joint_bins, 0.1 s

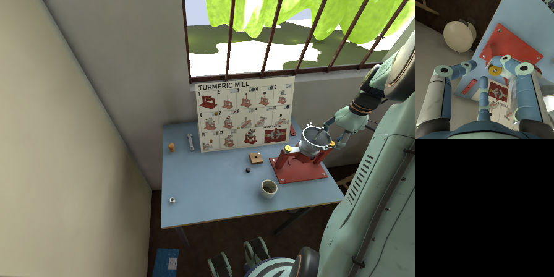R joints 55 26 94 10 54 -138, 286 -421 145, -1 0 -100, 22 98 0, 35, tips 0 -26 147, 28 7 146, -20 9 145. Torso joints 192. Base. Camera 48 183 676, 60 -22 -77, -35 -94 0

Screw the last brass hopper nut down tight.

126 128 127 128 128 130 64 128 128 128 128 128 128 128 128 128 128 128 128 128
